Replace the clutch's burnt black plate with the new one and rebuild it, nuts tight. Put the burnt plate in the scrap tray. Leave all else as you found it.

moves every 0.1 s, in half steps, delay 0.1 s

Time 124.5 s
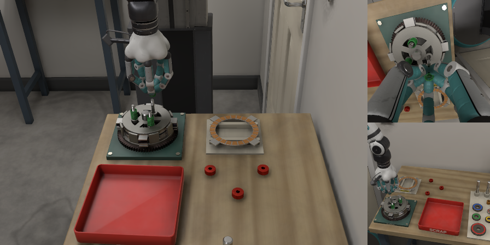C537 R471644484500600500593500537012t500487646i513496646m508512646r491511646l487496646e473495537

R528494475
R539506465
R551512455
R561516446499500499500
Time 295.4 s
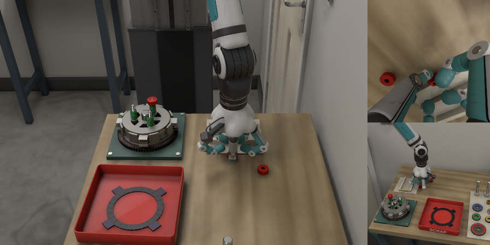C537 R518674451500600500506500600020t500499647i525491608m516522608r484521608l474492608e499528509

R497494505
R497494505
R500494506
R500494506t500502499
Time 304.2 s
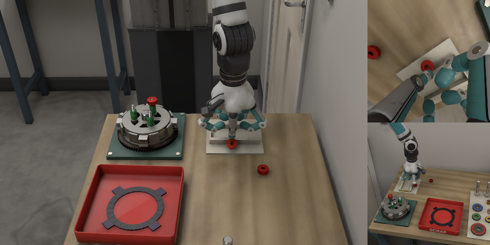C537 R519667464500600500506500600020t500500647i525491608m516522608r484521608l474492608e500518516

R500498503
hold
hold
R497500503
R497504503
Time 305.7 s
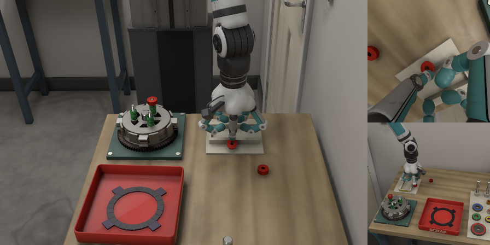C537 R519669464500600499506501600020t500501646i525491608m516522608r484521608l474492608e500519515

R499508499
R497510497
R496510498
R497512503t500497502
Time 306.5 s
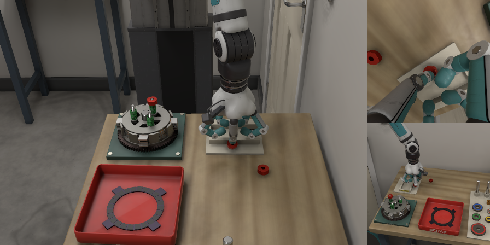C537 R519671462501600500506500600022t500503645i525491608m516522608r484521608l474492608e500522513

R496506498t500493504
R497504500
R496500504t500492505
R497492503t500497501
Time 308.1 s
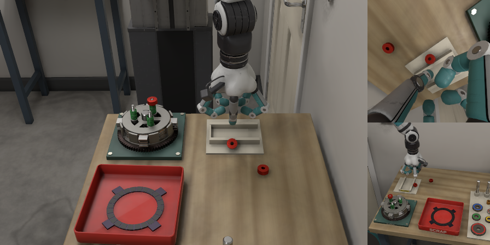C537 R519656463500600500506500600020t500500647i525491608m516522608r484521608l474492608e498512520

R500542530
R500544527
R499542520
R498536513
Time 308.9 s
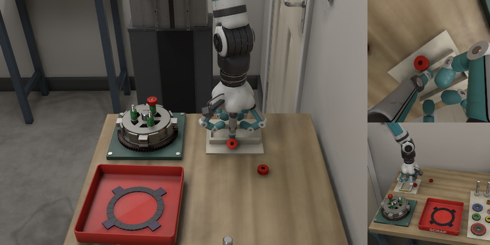C537 R520671468500600500506500600020t500500647i525491608m516522608r484521608l474492608e501519515

R498498494t500499500
R498498494t500500499
R498498494t500499500
R499498496t500499500
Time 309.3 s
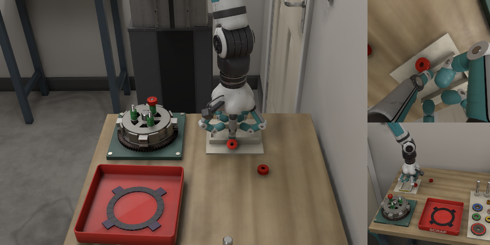C537 R519671467500600500505500600020t500500646i525491608m516522608r484521608l474492608e501520515

R499498496t500499501
R498498494
R496500496
R497498497
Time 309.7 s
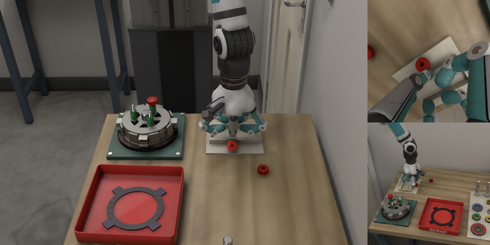C537 R519671465500600500505500600020t500500647i525491608m516522608r484521608l474492608e501520514

R499498499
R499496499
R499496501
R498496504
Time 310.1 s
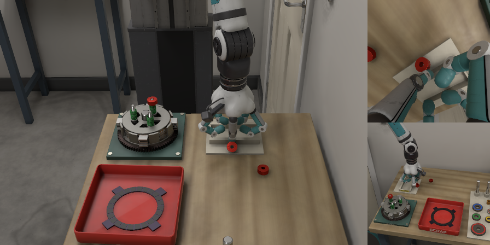C537 R519671465500600500506500600020t500500647i525491608m516522608r484521608l474492608e500521514

R498494507
R499490508
R499488508
R498478507
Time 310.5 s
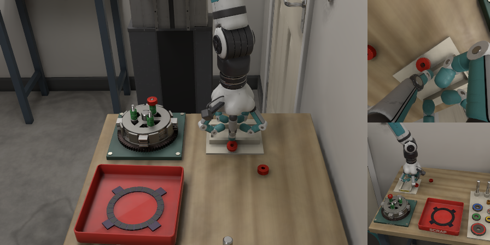C537 R519669466500600500506500600020t500500647i525491608m516522608r484521608l474492608e500519515

R499466501
R498452491
R495444486
R497448484
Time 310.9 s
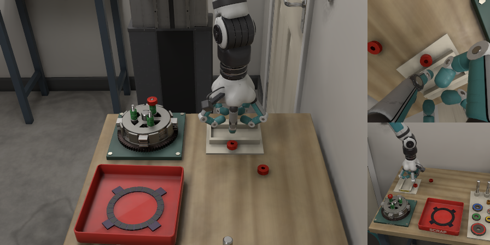C537 R519661464500600500505500600020t500500647i525491608m516522608r484521608l474492608e498513519

R498462489
R499480496
hold
hold
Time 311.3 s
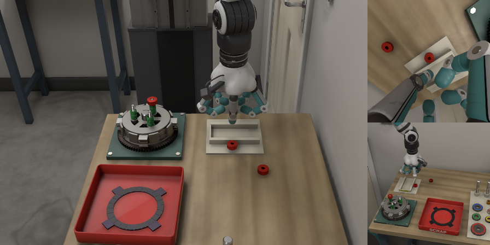C537 R519655462500600500506500600020t500500647i525491608m516522608r484521608l474492608e497511521

R500514503
R498532504500502500500
R498548504
R498554504
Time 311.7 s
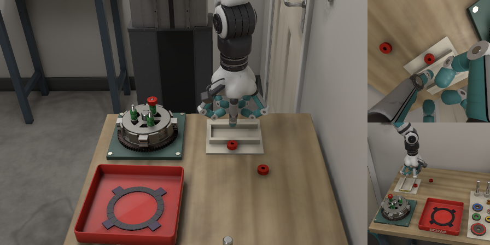C537 R519658462500600500506500600020t500500647i525491608m516522608r484521608l474492608e498513519

R498548504
R498536504
R498526504
R500518503
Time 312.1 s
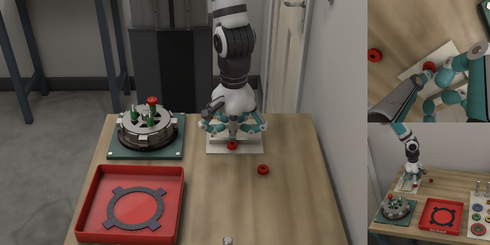C537 R519670463500600500506500600020t500500647i525491608m516522608r484521608l474492608e500521514

R499508499
R497504497
R497502497
R497502497t500496502
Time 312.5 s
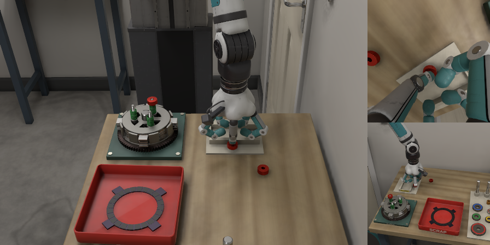C537 R519671462500600500506500600022t500504645i525491608m516522608r484521608l474492608e500522513

R496502496t500494503
R497500497
R497496500t500492504
R497490503t500492504
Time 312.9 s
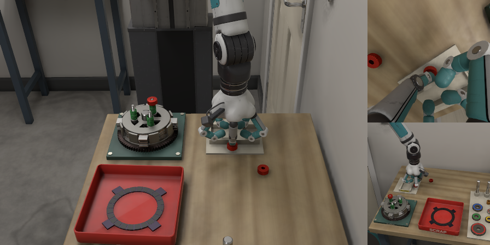C537 R519671461500600500506500600021t500503645i525491608m516522608r484521608l474492608e500522513

R498478504
R498462504t500499501
R497446503t500503499
R499436501
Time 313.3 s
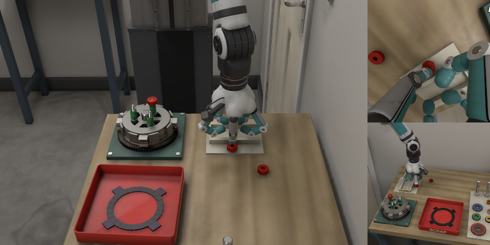C537 R519667461500600500506500600022t500496648i525491608m516522608r484521608l474492608e500519515

R500444503t500503499
R500458503
R499478501
hold
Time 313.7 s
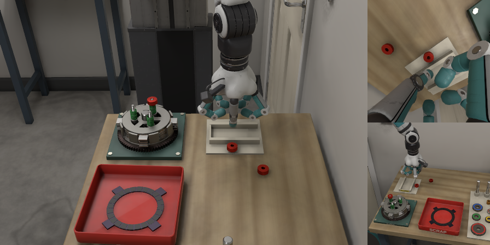C537 R519655461500600500506500600020t500500647i525491608m516522608r484521608l474492608e497512521

hold
Rt500499500i500500501l500500501
Rt500487505i506498514m502503511r498503511l494498513
Rt500457510i531490533m512517531r488517531l469490533
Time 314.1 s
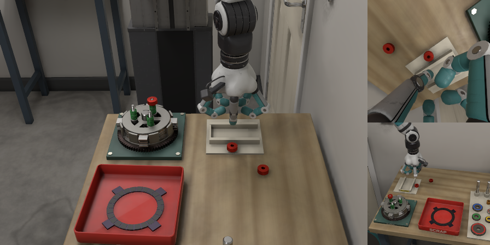C537 R519655461500600500506500600020t500500647i525491608m516522608r484521608l474492608e497512521

Rt500434506i565479531m527538538r473538538l435479531
Rt500426495i574476512m533546526r467546526l424475511
Ri556482493m524533510r476533510l441481490
Rt500472491i528491487m514519499r486519499l470490485
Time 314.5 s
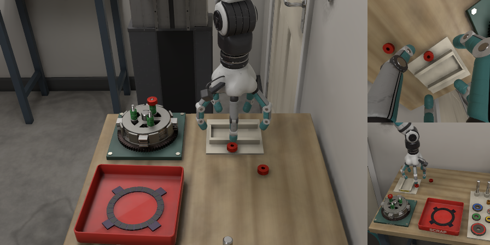C537 R519655461500600500506500600114t500438655i581473645m539554647r461553647l418473645e497512521

Rl490497492
Ri507498495r497504499
Rt500504500i505498496m499499500r501499500l496499496
Rt500509500m497495500r503495500
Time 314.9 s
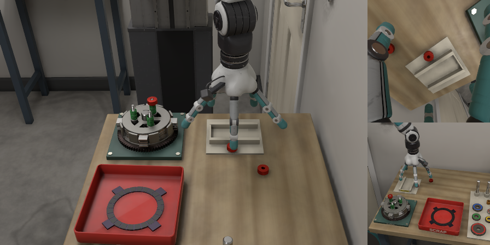C537 R519655461500600500506500600158t500410646i609464632m552572647r448572647l390464632e497512521

R499500501500502500500t500511500i501500499m495493500r506492500
R499502501500506500500t500511500m494492500r506491500
R497502503500510500500t500508500m494492500r506491500
R497502503500514500500t500506500m494491500r506491500
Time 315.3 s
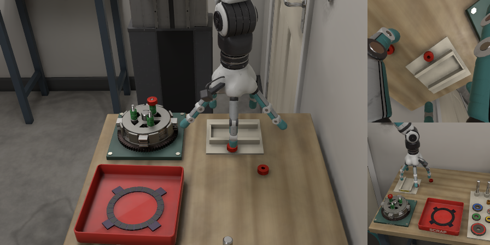C537 R519655461500600500509500600140t500423647i611464631m546564647r454563647l390465632e498512520

R497502503500518500500t500504500m494491500r507491500
R499502501500522500500t500505500m494491500r507491500
R499502501500524500500t500506500m493491500r507491500
R499502501500528500500t500507500m493491500r507491500
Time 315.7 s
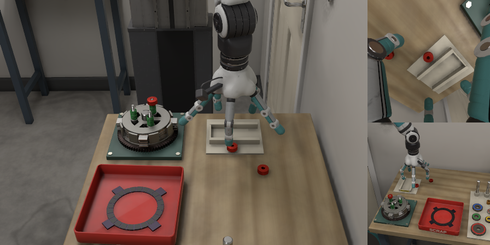C537 R519656461500600500522500598121t500429647i611464631m540555647r461554647l391465632e498513520

R499502501499530499500t500508500m493491500r507491500
R499502501499532499500t500508500m493491500r507491500
R497500503500534500500t500508500m493491500r507490500
R499500501500534500500t500508500m493491500r507490500
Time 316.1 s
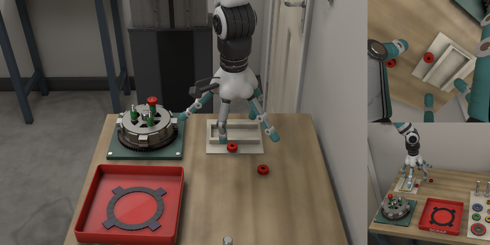C537 R519657461500600500547500588094t500439647i611464631m531543647r470542647l391465632e498513519

R499502501500534500500t500508500m493490500r507490500
R499502501500534500500t500509500m493490500r507490500
R499502501500534500500t500510500m493490500r507490500
R497502503500534500500t500511500m493490500r507490500
